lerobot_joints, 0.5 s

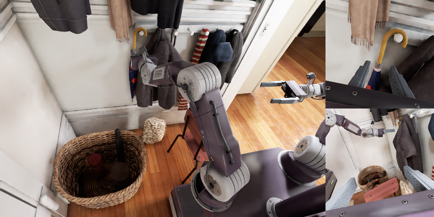R joints 49 43 94 57 105 37, 405 -258 793, 23 96 -17, 97 -24 -4, 110. L joints 20 38 93 152 34 20, 715 340 840, 98 8 -17, 7 -100 -2, 45. Torso joints 353. Camera -54 459 1309, 62 -24 -75, -24 -96 12
{"right_j1.pos": 48.7, "right_j2.pos": 43.4, "right_j3.pos": 93.6, "right_j4.pos": 56.7, "right_j5.pos": 104.7, "right_j6.pos": 37.0, "right_grip.pos": 100, "left_j1.pos": 19.8, "left_j2.pos": 38.0, "left_j3.pos": 92.7, "left_j4.pos": 152.2, "left_j5.pos": 34.2, "left_j6.pos": 20.2, "left_grip.pos": 41, "t1.pos": 353.2}

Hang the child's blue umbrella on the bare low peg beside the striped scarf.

{"right_j1.pos": 48.6, "right_j2.pos": 43.3, "right_j3.pos": 93.9, "right_j4.pos": 56.7, "right_j5.pos": 104.5, "right_j6.pos": 36.8, "right_grip.pos": 100, "left_j1.pos": 19.4, "left_j2.pos": 41.4, "left_j3.pos": 86.4, "left_j4.pos": 150.7, "left_j5.pos": 31.4, "left_j6.pos": 22.2, "left_grip.pos": 41, "t1.pos": 353.2}
